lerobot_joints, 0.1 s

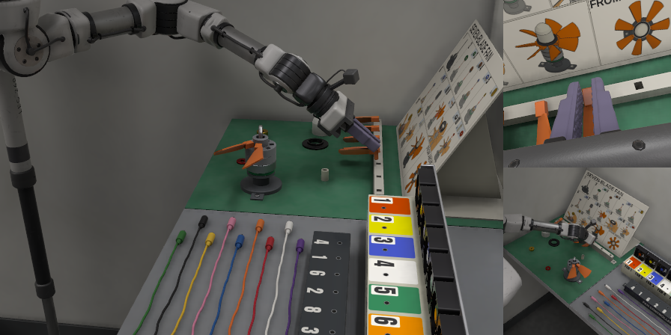R joints -56 94 103 93 -49 -41 119, 945 91 899, 77 -1 -64, -1 -100 0, 11. Torso joints 627. Base. Camera 909 -1207 1437, -15 90 -42, 99 16 -1
{"j1.pos": -55.5, "j2.pos": 93.5, "j3.pos": 103.0, "j4.pos": 93.4, "j5.pos": -48.9, "j6.pos": -41.4, "j7.pos": 119.1, "grip.pos": 10, "t1.pos": 627.3, "forward.pos": 0.0, "left.pos": 0.0, "turn_left.pos": 0.0}

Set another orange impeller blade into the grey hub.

{"j1.pos": -59.9, "j2.pos": 97.1, "j3.pos": 101.2, "j4.pos": 101.4, "j5.pos": -51.9, "j6.pos": -43.1, "j7.pos": 118.9, "grip.pos": 0, "t1.pos": 627.5, "forward.pos": 0.1, "left.pos": -0.1, "turn_left.pos": 0.0}
